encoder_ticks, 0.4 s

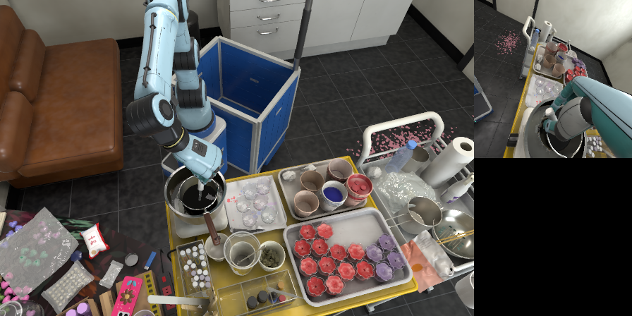R joints -34 11 -3 88 27 82 -83, 653 376 1065, 3 -17 -98, -41 89 -17, 6, tips 18 38 148, 20 71 149, 8 54 75, -12 51 67, -26 49 61. Camera 979 690 1784, -48 -29 -83, -53 85 0
1659,2173,2016,3048,2359,2984,1105,6,18,38,148,20,71,149,8,54,75,-12,51,67,-26,49,61

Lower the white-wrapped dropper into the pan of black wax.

1659,2173,2015,3048,2359,2983,1105,16,18,32,148,18,79,149,8,51,81,-12,48,71,-25,48,65
